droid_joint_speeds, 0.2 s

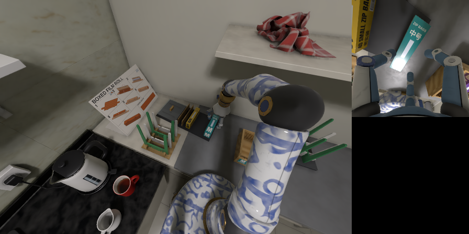R joints -11 29 7 98 -5 52 117, 521 130 928, 2 0 -100, -13 -99 0, 69, tips 0 -43 147, 36 21 147, -37 21 147. Torso joints 508. Base. Camera 10 181 1526, 57 25 -78, 40 -92 0

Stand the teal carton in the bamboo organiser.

[-0.03, 0.04, -0.01, -0.05, -0.03, 0.03, 0.02, 0.51, 0.000, 0.000, 0.000, 0.000, 0.000, 0.000, 0.000, 0.000, 0.000, 0.000, 0.000, 0.000, 0.00]
